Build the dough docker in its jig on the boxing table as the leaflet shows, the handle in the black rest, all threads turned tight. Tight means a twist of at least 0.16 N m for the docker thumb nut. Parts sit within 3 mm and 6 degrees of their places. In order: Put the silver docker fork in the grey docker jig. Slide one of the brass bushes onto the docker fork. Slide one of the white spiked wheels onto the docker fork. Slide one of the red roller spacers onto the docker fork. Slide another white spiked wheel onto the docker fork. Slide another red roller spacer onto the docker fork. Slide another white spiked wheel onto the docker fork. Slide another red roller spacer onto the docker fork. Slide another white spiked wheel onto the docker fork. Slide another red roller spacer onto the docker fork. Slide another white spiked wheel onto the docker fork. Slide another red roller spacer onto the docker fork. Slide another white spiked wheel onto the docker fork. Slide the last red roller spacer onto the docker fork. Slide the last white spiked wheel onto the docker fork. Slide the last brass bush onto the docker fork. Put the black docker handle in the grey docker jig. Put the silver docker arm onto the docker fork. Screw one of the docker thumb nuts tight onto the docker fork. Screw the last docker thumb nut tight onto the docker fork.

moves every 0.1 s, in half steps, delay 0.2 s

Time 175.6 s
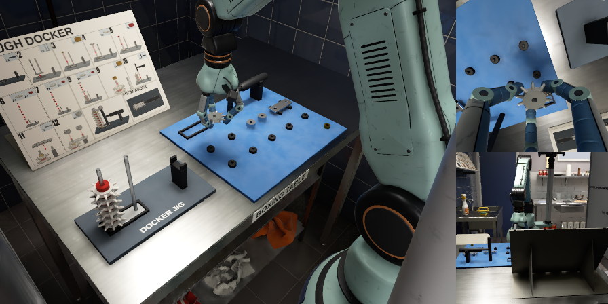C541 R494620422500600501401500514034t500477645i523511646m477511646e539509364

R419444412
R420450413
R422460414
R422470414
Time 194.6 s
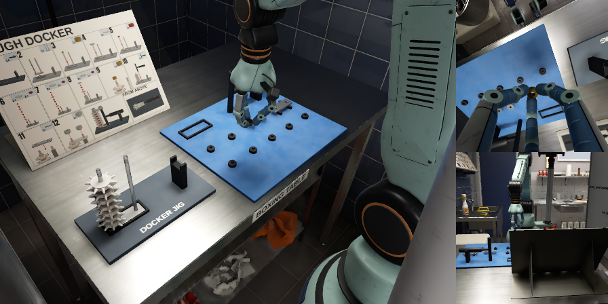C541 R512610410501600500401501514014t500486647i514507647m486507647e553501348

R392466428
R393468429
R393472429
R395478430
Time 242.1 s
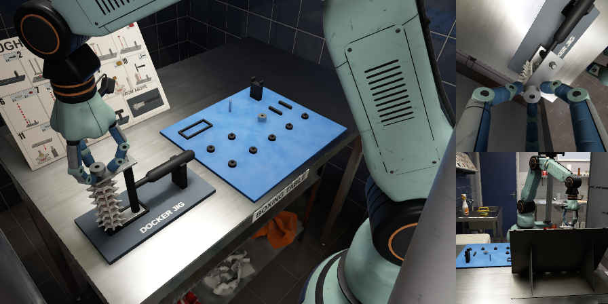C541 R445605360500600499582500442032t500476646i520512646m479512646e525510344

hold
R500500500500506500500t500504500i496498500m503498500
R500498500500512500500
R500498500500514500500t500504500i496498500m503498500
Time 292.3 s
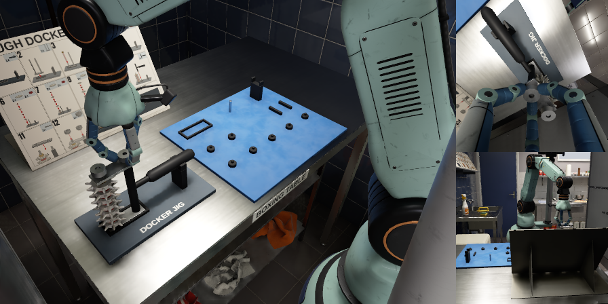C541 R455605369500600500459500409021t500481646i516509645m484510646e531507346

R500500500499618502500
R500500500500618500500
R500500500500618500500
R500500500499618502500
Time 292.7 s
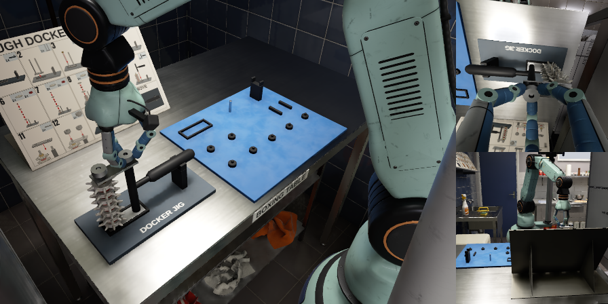C541 R455605369500600500403500474021t500481646i516509645m484509646e532507346

R500500500499618502500
R500500500500618500500
R500500500500618500500
R498500499500618500500
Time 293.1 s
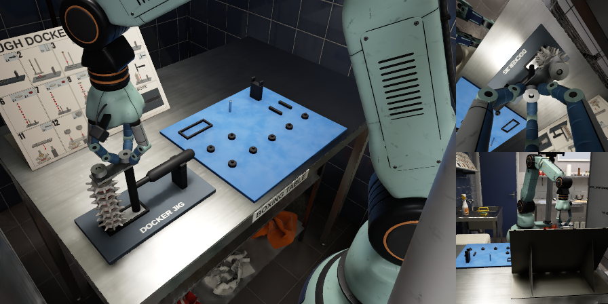C541 R455605369500600500419500558021t500481646i516509645m484509646e532507346

R499500497500618500500
R499500497500620500500
R501500498501618503500t500507497m507492496
R500500500502618501500
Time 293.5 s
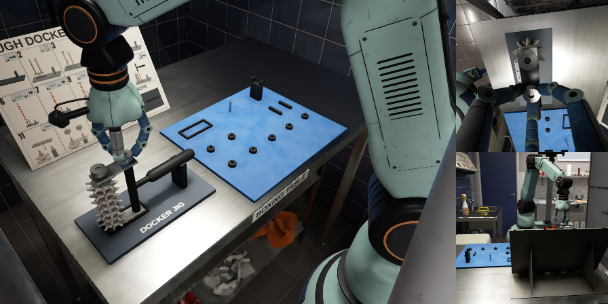C541 R455605369500600500494500600021t500481646i516509645m484509646e531507346

R500500500500618500500
R498500499499616502500
R498500499499618502500
R500500500500610500500
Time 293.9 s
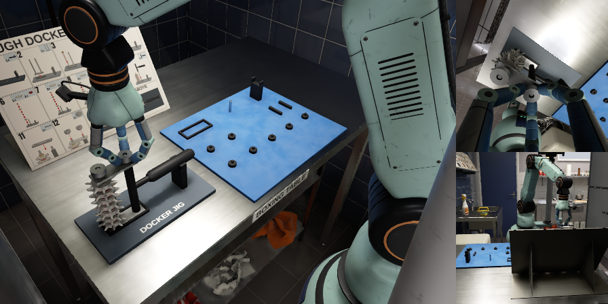C541 R455605369500600500574500568021t500481646i516509645m484509646e532507346

R500500500500570500500
hold
hold
hold
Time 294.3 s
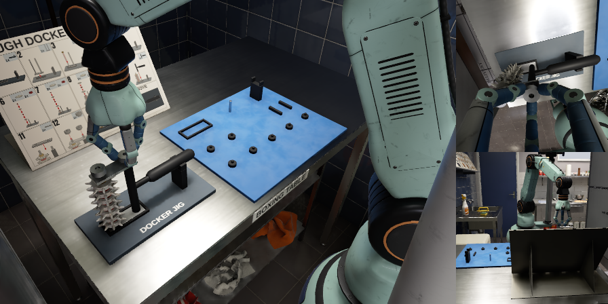C541 R455605369500600500600500501021t500481646i516509645m484509646e532507346

R498496499501496498500t500504499i497497499m504496498
R498494499501488498500t500499500i499500500m501500500
R498496499500468500500t500498500i502501500m498501500
R500496500500444500500t500497500i502501500m498501500
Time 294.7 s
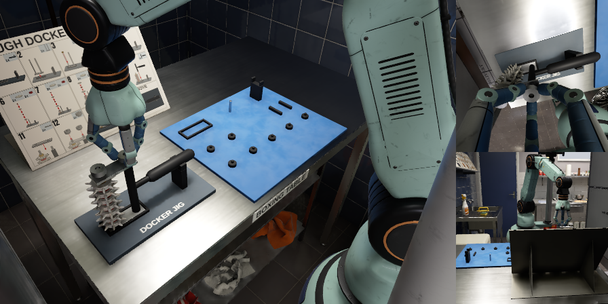C541 R455605369500600500600500500021t500481646i516509646m484509646e532507346

R502498501500414500500i502500499
R500500500500392500500t500499500
R500500500500384500500
R500500500500380500500i501501501m498501500
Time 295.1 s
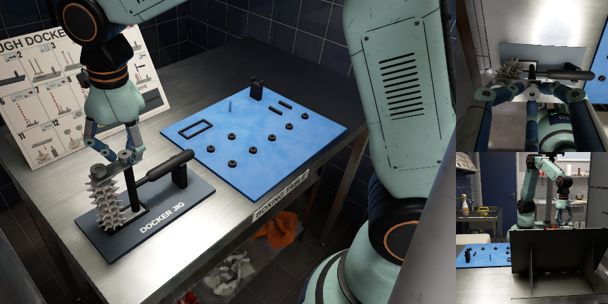C541 R455604369500600500591500541027t500477646i518511646m482510646e532507346

R500500500500382500500t500499500
R500500500500382500500
R500500500501382498500i501500500m499501500
R500500500501382498500
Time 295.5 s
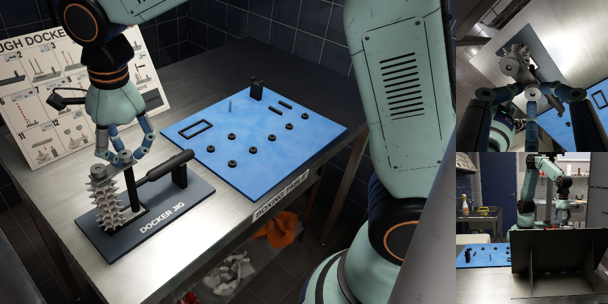C541 R455604369500600500526500597029t500477646i520512646m480511646e532507346

R500500500498380499500t500499500
R500500500498382499500
R500500500500382500500
R500500500500382500500
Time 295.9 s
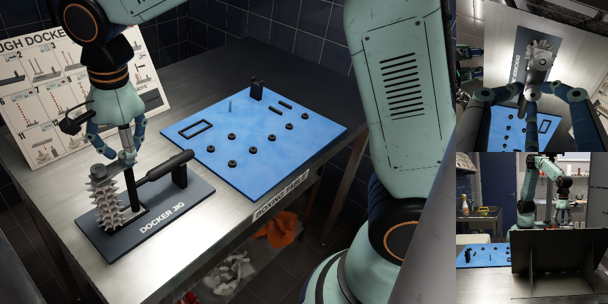C541 R455604369500600500441500580031t500476646i520512646m480512646e532507346

R500500500501382498500
R500500500501380498500
R500500500500382500500
R500500500500382500500
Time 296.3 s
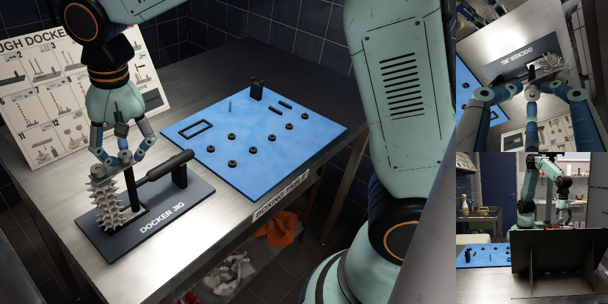C541 R455604369500600500400500504031t500476646i520512646m479512646e532507346

R500500500500380500500
R500500500501380498500
R500500500501382498500
R500500500500382500500
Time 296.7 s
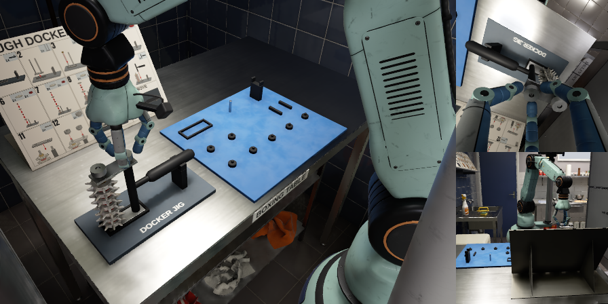C541 R455604369500600500435500424032t500476646i520512646m479512646e532507346

R500500500500382500500
R500500500500380500500
R500500500500380500500
R500500500500390500500
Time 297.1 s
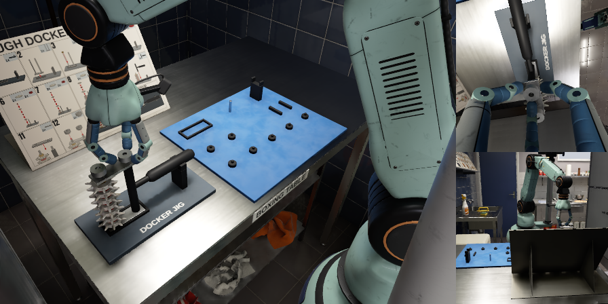C541 R455604369500600500518500402032t500476646i520512646m479512646e532507346

R500500500500430500500
R500500500500476500500
hold
hold
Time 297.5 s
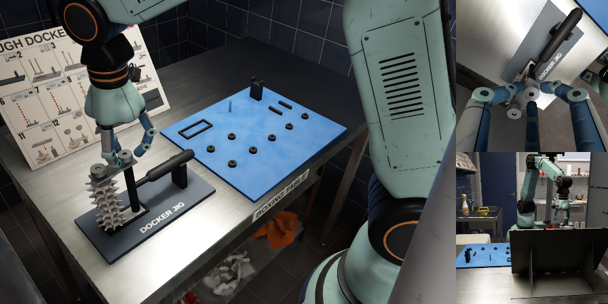C541 R455604369500600500580500440032t500476646i520512646m479512646e532507346

R500504500500506500500t500504500i496498500m504498500
R500506500500512500500
R500506500500514500500t500504500m504498500
R500502500500518500500i499500500m501500500
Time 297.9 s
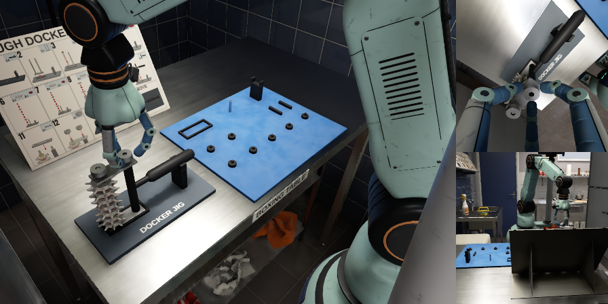C541 R455605369500600500580500440030t500477646i520511646m480511646e532507346

R500500500500534500500t500503499i496498498m504498498
R500500500500558500500t500506497i492496496m508495496
R500500500500586500500t500507497i492495496m508494496
R500500500500606500500
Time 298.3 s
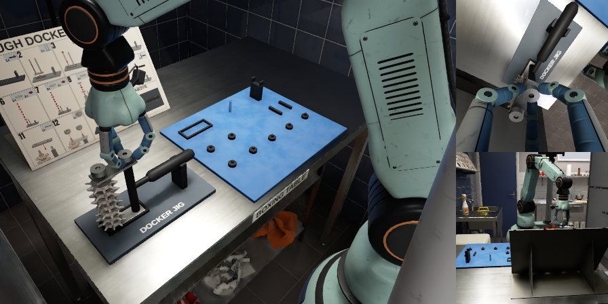C541 R455605369500600500568500427023t500480646i517510646m484510646e532507346

R500500500500616500500t500507497i492495496m508493495
R500500500500616500500
R500500500500618500500m508493496
R502498501500618500500
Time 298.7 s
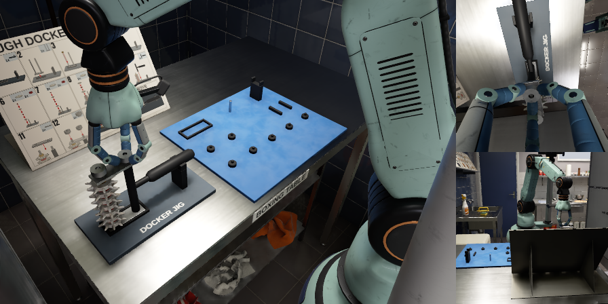C541 R455606369500600500501500400021t500480646i515509645m485510646e532507346

R502498501500618500500
R502500501500618500500
R500500500500618500500
R500500500500618500500
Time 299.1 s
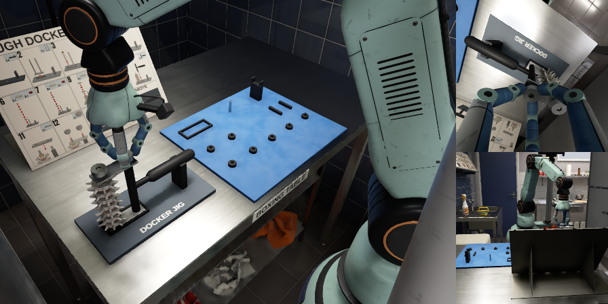C541 R455606369500600500423500436021t500480646i515509645m485510646e532507346

R500500500499618502500
R500500500499616502500
R501500498500618500500
R501500498500618500500m507492496
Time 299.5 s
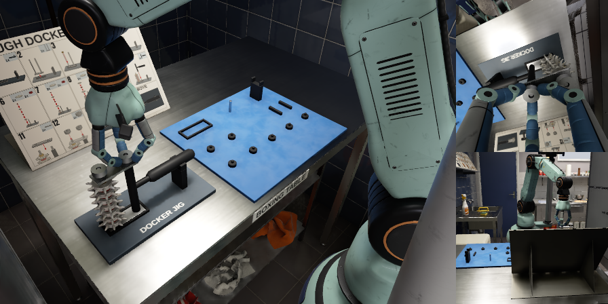C541 R455606369500600500402500519021t500480646i515509645m485509646e531507346

R500500500500618500500
R500500500500618500500
R498500499500618500500
R498500499502618501500
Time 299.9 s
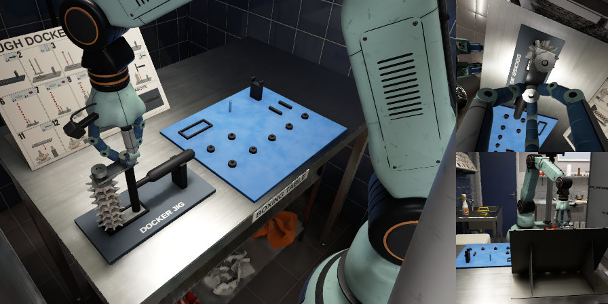C541 R455606369500600500453500588021t500480646i515509645m484509646e531507346

R499500497502618501500
R499500497499618502500i494495497
R500500500499618502500
R500500500500618500500
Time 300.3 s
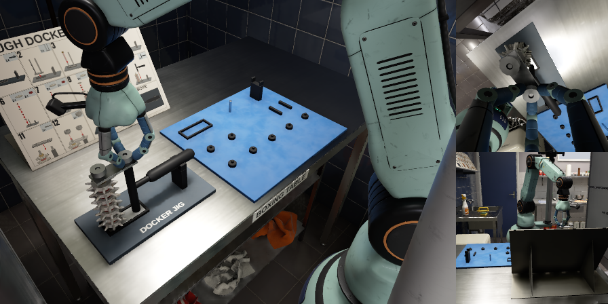C541 R455606369500600500538500592021t500480646i515509645m484509646e531507346

R498500499500616500500
R498500499502610501500
R500500500502570501500
R500500500500524500500
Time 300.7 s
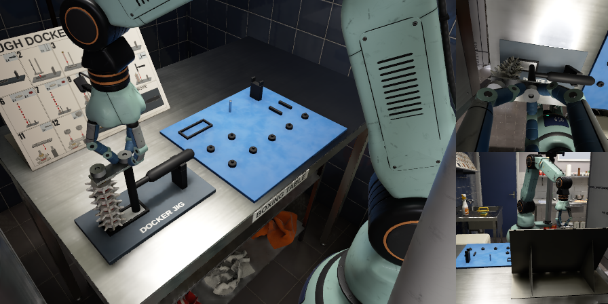C541 R455606369500600499596500529021t500480646i515509645m484509646e531507346

hold
hold
R498496499500496500500t500504499i497497499m504496498
R498494499500488500500t500501500i499500500m501500500
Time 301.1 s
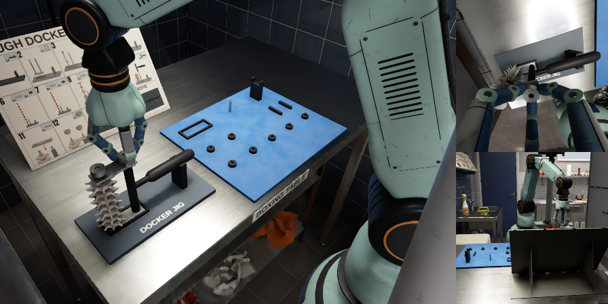C541 R455606369500600500600500498021t500480646i515509645m484509646e532507346

R500496500500466500500t500498500i502501500m498501500
R500496500500442500500t500497500i502501500m498501500
R500498500500416500500i502500499
R500500500500396500500t500499500
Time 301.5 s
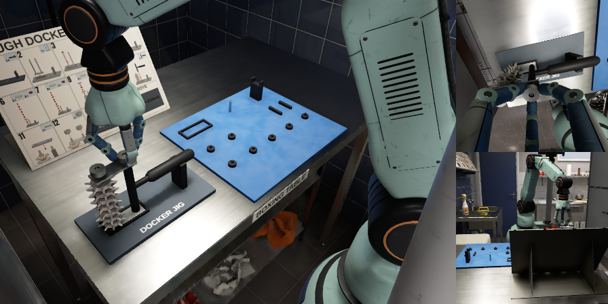C541 R455605369500600500599500511024t500479646i517511646m484510646e532507346

R500500500500388500500
R500500500500386500500i501500500m498501500
R500500500500386500500
R500500500500386500500
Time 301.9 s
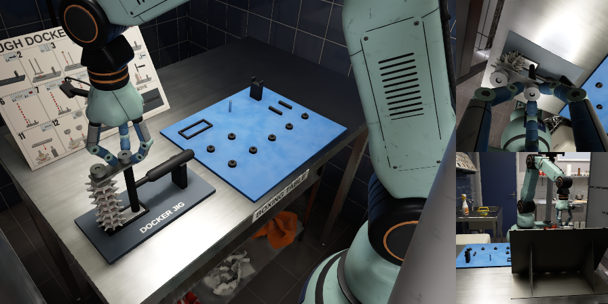C541 R455605369500600500567500574027t500477646i518511645m482510646e532507346

R500500500501384498500i501501501m499501500
R500500500501386498500t500499500m499501500
R500500500500386500500
R500500500498384499500i501500500
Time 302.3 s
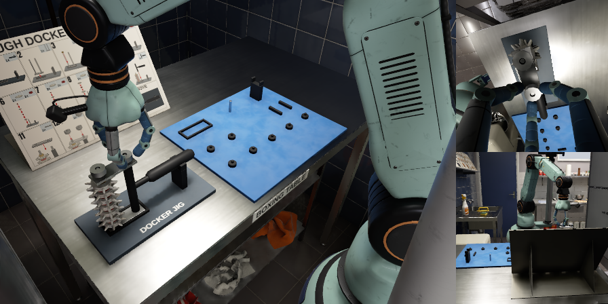C541 R455605369500600500487500599029t500477646i519511646m480511646e532507346

R500500500498386499500i501500500
R500500500500384500500m499500500
R500500500500384500500
R500500500501386498500
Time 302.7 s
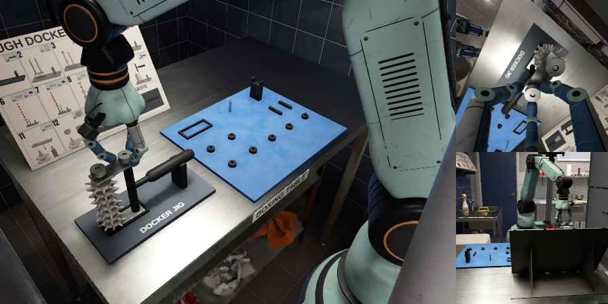C541 R455605369500600500416500555031t500476646i520512646m480512646e532507346

R500500500501386498500
R500500500500384500500
R500500500500386500500
R500500500500386500500
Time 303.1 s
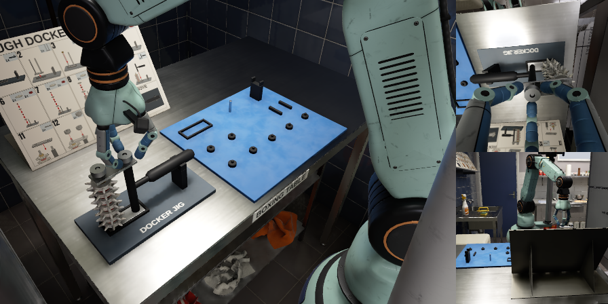C541 R455605369500600500404500471032t500476646i521512646m479512646e532507346

R500500500500386500500
R500500500500384500500
R500500500500384500500
R500500500501384498500
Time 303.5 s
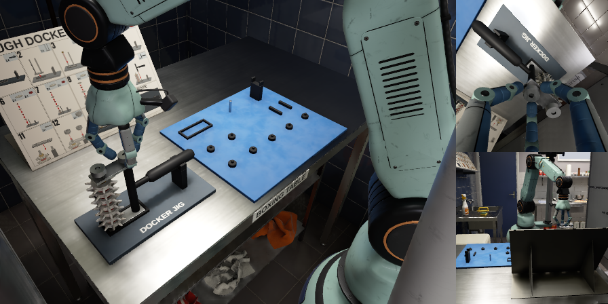C541 R455605369500600500459500409032t500476646i521512646m479512646e532507346

R500500500501384498500
R500500500500392500500
R500500500500434500500
R500500500500476500500
